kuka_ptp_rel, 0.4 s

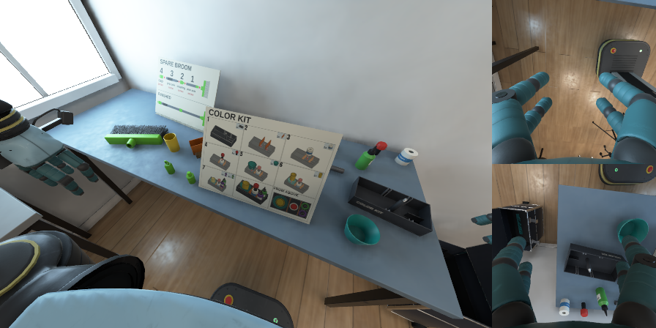R joints 17 107 -5 110 -70 96 108, 369 -433 1035, 0 0 -100, 0 100 0, 112, tips 19 -66 131, 19 66 131, -19 66 131, -19 -66 131. L joints 77 130 -55 128 -68 103 -86, 217 469 1040, 0 0 -100, 0 -100 0, 59, tips 19 38 131, 19 -38 131, -19 -38 131, -19 38 131. Torso joints 641. Base. Head 18 48. Camera 126 24 1340, 64 20 -74, 31 -95 0

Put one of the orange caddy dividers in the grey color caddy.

R: PTP_REL {A1 -0.34, A2 -0.01, A3 0.28, A4 -0.09, A5 -0.01, A6 -0.02, A7 0.00}
L: PTP_REL {A1 -5.18, A2 -4.18, A3 1.98, A4 -1.43, A5 -0.61, A6 -3.03, A7 -0.07}
L: GRIP(38.5)
L: SET_thumb({thumb_x 0.0, thumb_y -12.4, thumb_z -0.3})
L: SET_index({index_x 0.0, index_y 12.8, index_z -0.4})
L: SET_middle({middle_x 0.0, middle_y 12.9, middle_z -0.4})
L: SET_ring({ring_x 0.0, ring_y -12.0, ring_z -0.6})
